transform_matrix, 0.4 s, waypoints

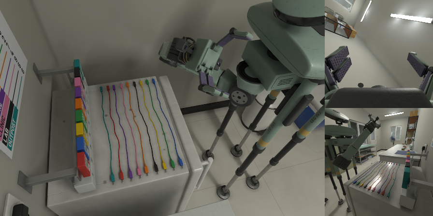R 498 213 508, -18 86 47, -52 -49 70, 120. Base. Camera 761 526 821, -20 -59 -78, -96 26 5
matrix: -0.836 -0.517 -0.184 0.498 0.114 -0.491 0.863 0.213 -0.537 0.701 0.470 0.508; gripper: 0.120
base: 0.000 0.000 0.000

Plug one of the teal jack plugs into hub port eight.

matrix: -0.946 -0.042 0.321 0.601 0.285 -0.577 0.766 0.151 0.153 0.816 0.557 0.534
